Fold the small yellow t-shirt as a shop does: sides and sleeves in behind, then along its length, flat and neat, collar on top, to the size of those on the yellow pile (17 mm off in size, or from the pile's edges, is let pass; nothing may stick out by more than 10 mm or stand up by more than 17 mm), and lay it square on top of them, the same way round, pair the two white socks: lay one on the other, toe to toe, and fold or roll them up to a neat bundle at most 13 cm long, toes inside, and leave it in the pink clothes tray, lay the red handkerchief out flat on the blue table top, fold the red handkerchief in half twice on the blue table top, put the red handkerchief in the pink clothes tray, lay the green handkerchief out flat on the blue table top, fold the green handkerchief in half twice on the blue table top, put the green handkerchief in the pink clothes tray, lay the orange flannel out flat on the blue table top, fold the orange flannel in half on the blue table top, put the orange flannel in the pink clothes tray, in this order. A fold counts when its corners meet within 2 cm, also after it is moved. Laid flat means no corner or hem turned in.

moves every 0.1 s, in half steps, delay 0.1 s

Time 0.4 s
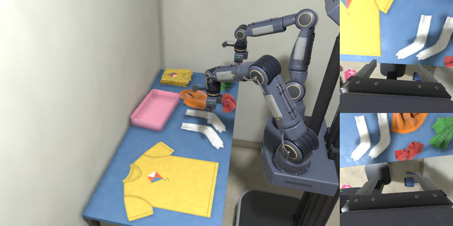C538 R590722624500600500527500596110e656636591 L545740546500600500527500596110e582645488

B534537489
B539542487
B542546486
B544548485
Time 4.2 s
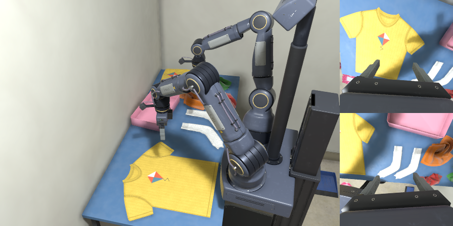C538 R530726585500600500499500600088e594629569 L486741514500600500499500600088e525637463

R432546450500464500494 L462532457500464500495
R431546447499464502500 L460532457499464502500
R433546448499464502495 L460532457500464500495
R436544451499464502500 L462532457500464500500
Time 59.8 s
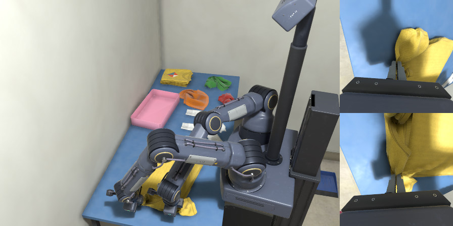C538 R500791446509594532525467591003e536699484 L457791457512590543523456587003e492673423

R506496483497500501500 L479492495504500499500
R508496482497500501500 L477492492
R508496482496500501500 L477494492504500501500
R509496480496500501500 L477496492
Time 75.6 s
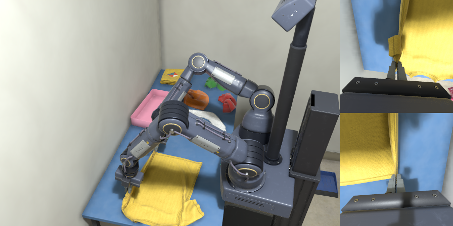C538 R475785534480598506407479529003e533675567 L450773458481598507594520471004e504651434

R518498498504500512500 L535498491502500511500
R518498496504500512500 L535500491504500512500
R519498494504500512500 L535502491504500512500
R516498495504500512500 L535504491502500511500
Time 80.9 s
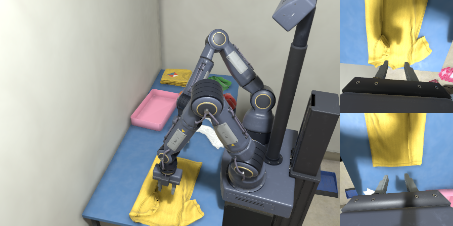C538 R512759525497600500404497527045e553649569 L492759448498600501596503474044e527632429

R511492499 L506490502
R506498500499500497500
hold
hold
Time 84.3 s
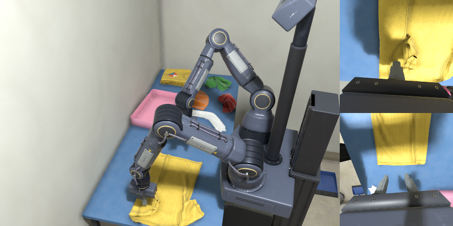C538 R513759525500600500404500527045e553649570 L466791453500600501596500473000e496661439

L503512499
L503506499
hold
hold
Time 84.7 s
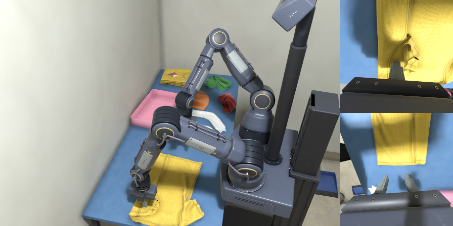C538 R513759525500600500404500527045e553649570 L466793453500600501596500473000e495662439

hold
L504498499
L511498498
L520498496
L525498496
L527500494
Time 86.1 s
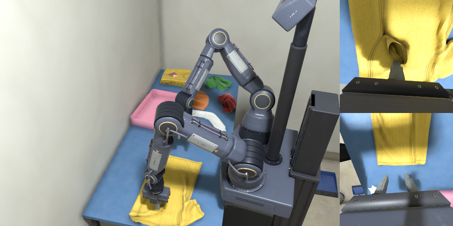C538 R513759525500600500404500527045e553649570 L482793449500600501596500473000e498658440

L534500493
L532502492
L530502491500500500510
L528500493500500500506
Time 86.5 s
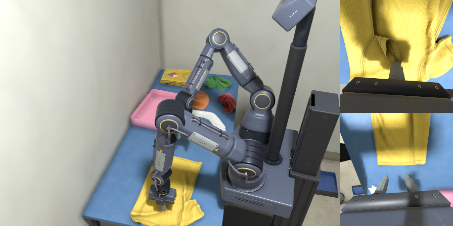C538 R513759525500600500404500527045e553649570 L488794448500600501596500473000e499657441

L523496495500500500510
L520488496
L518478496500500500511
L514470496
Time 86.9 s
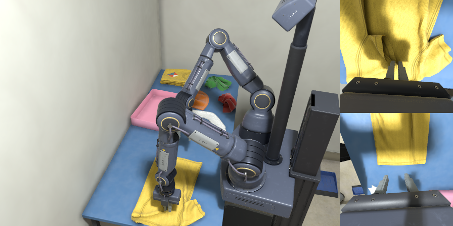C538 R513759525500600500404500527045e553649570 L492791447500600501596500473003e500655441

L514466496500500500522
L511466498
L511468498498500499506
L509470499
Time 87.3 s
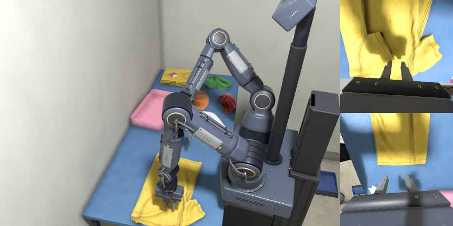C538 R513759525500600500404500527045e553649570 L494784446500600500596500473031e506648440

L509470497500500500506
L509470499
L507470498500500500506
L506472500
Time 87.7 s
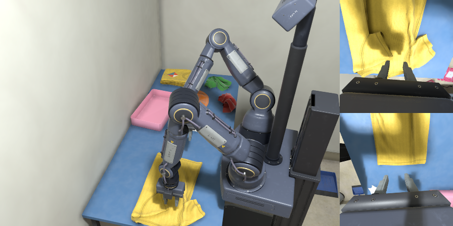C538 R513759525500600500404500527045e553649570 L496778445500600500596500473043e511643437

L506474500
L504480499
L503484499e512488502
Le505494504
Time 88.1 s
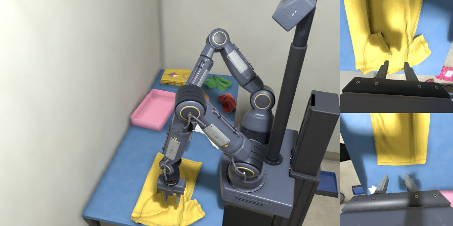C538 R513759525500600500404500527045e553649570 L496774445500600500596500473043e515640436

L502496501500500500503
hold
hold
hold
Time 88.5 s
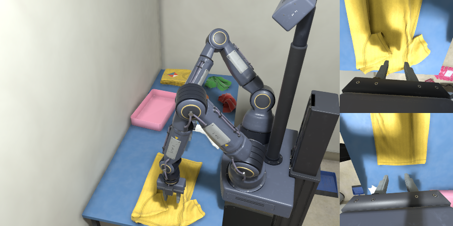C538 R513759525500600500404500527045e553649570 L497774445500600500596500473046e515639436

hold
hold
B496502504
B486508514
R503498497 B473516525
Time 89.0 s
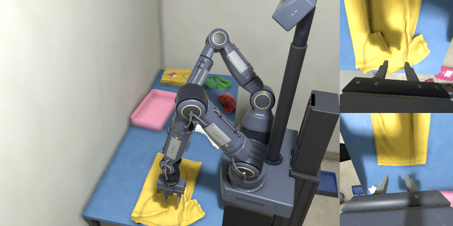C538 R514759523500600499403500525045e553649567 L498774442500600500597500475046e518639432

B465520531
B466519530
B477512521
hold
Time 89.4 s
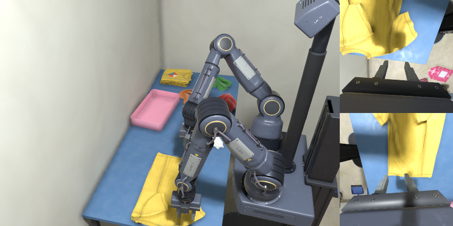C538 R522758502499600500402499517045e556649552 L513773421500600501599500483046e532639414

L495500509
hold
hold
hold
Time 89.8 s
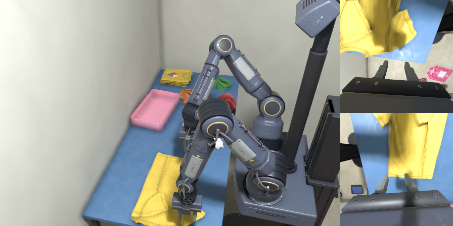C538 R520759504500600500402500517045e556649552 L512774422500600500599500483046e532640415

hold
hold
hold
R509508505 L510500508
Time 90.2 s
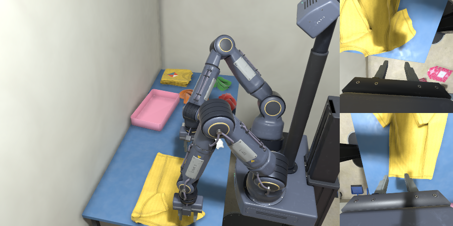C538 R521759503500600500402500517045e556649552 L512774422500600500599500483046e532639414

R516518510500502500500 L518504517500502500500
R525530515500504500500 L528506529500506500500
R530540518500506500500 L536508537500506500500
R535548522500508500500 L542510546500506500500
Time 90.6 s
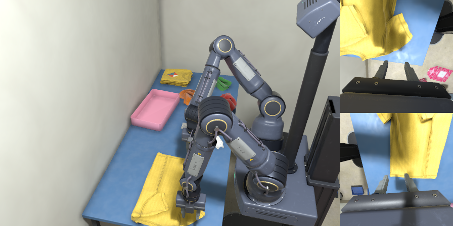C538 R525765506500600500402500520045e555650552 L517775427500600500598500480046e531640420

R536550525500508500500 L543512548500508500500
R534548524500506500500 L543512546500508500500
R531544521500506500500 L539510541500506500500
R526534517 L532508532500504500500
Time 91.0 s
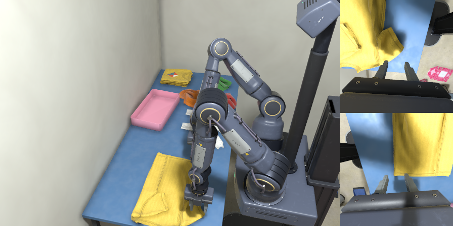C538 R532775511500600500403500525045e552653552 L526778437500600500597500475046e530641434

R520524511500504500500 L522506522500504500500
R513512506 L513502511
hold
hold
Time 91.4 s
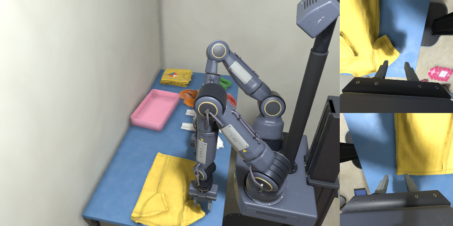C538 R534779512500600499404500527045e551654551 L529778440500600500596500473046e531642439

hold
hold
hold
R498500499
hold
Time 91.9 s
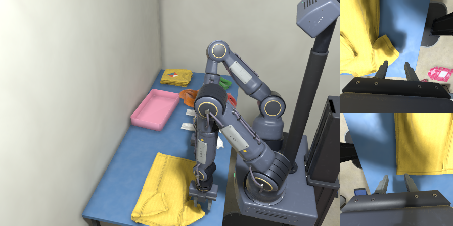C538 R534779512500600500404500527045e551654551 L529778440500600500596500473046e531642438

hold
R503498499
hold
R503500499 L502500501
R502508501 L502508501
R502518501 L504520501
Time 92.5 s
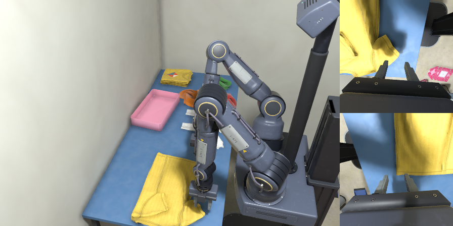C538 R534779512500600500404500527045e551654551 L529779440500600500596500473046e530642439

R499532502 L506532502
R499542502 L505542504
R501546503 L505546504
R502546501e470536488 L506546502
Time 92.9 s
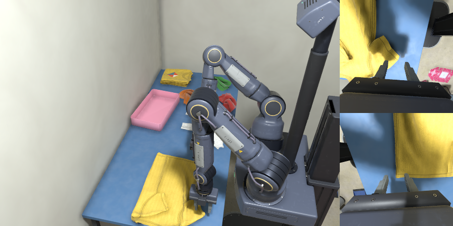C538 R534789513500600500404500527045e545660548 L529789441500600500596500473046e523651446

R502536501 L506536502
R501526503 L504524501
L502512501
hold
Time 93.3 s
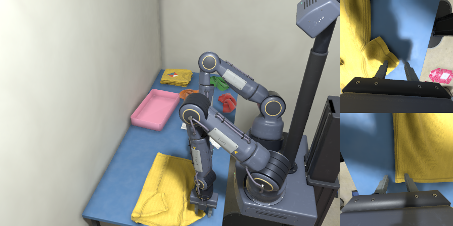C538 R534794513500600500404500527045e541664546 L530794441500600500596500473046e519658450

hold
R503500499
hold
hold
hold
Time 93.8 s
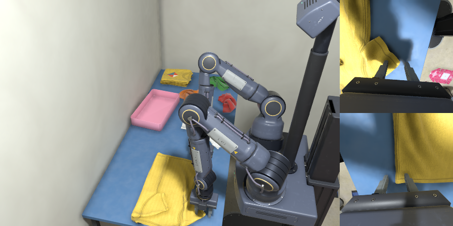C538 R534794513500600500404500527045e541664546 L530794441500600500596500473046e519658450

hold
R502502501 L503502499
R502504501
R502504501 L502504501
R503504499 L502504501
R503504499 L502504501
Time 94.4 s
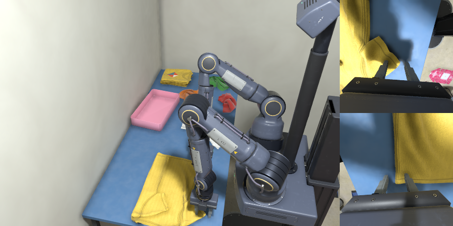C538 R534795513500600500404500527045e541665546 L530794441500600500596500473046e519659451

R501504498 L501502498
R500504500 L501504498
R502504501
R503504499 L502504501
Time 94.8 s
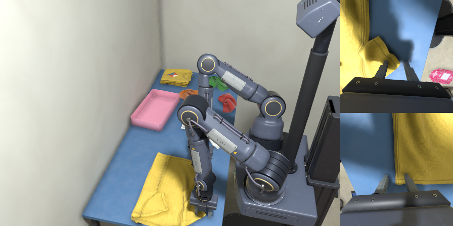C538 R533796513500600500404500527045e540666546 L530795441500600500596500473046e518660451

R503504499
hold
hold
R502504501501500498497 L503502499500500500496
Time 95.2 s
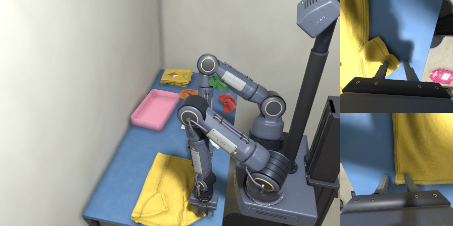C538 R533796513499600500404499527045e540666545 L530795441500600500596500474046e518660451

hold
R502504501500500500494 L503504497500500500492
R502504501
R502504501501500498496 L506502494499500497497
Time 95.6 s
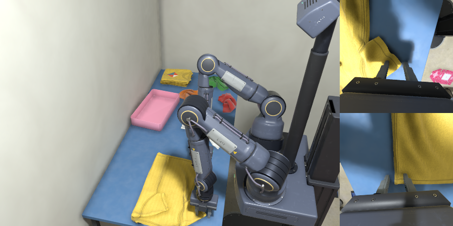C538 R533796513499600500404499527038e540666545 L530795441499600500596501473038e518660452

hold
R504502501499500497497 L504504495501500498496
R503504503 L504504495
R501504503500500500496 L504502493498500499497
